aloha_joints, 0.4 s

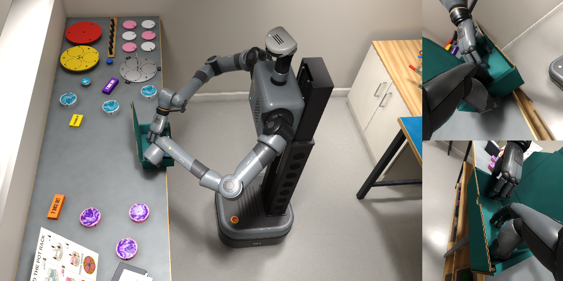R joints 35 42 -46 107 55 -60 -1, 555 -49 868, 1 0 -100, 54 84 1, 59, tips 16 9 123, 27 85 124, 6 83 124, -16 84 121. L joints 47 48 -48 94 90 -67 -45, 572 103 880, 1 4 -100, -5 100 4, 21, tips 17 -30 122, 25 -67 124, 6 -68 124, -14 -67 121. Torso joints 657. Base. Camera 522 1170 2408, -11 -61 -79, -99 11 5
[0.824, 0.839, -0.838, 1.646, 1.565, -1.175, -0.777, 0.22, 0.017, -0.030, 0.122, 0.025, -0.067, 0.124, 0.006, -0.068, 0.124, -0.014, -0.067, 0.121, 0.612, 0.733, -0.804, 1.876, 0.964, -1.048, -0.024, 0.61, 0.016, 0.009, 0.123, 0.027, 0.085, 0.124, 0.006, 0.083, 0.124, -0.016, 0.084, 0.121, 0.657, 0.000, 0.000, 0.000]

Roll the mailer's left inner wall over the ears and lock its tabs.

[0.792, 0.849, -0.803, 1.620, 1.614, -1.165, -0.850, 0.05, 0.018, -0.044, 0.118, 0.024, -0.054, 0.121, 0.006, -0.063, 0.122, -0.014, -0.065, 0.120, 0.601, 0.724, -0.816, 1.848, 0.965, -1.030, -0.043, 0.57, 0.017, 0.012, 0.123, 0.027, 0.082, 0.124, 0.006, 0.083, 0.124, -0.016, 0.084, 0.121, 0.656, 0.000, 0.000, 0.000]
